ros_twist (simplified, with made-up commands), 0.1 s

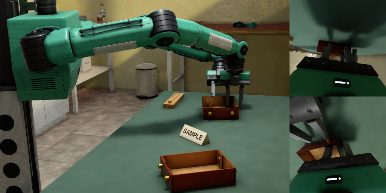R 749 -15 25, -1 0 -100, 98 -19 -1, 37. L 704 36 31, -12 -73 -67, 99 -17 1, 43. Base. Camera 419 -1655 503, -1 97 -26, 100 0 -4

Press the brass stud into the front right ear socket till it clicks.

right_twist: {linear: {x: -0.004, y: -0.030, z: -0.001}, angular: {x: -0.11, y: 0.01, z: 0.14}}
right_gripper: {position: 0.037}
left_twist: {linear: {x: 0.007, y: 0.031, z: -0.003}, angular: {x: 0.06, y: -0.01, z: 0.17}}
left_gripper: {position: 0.043}
cmd_vel: {linear: {x: 0.000, y: 0.000}, angular: {z: 0.00}}
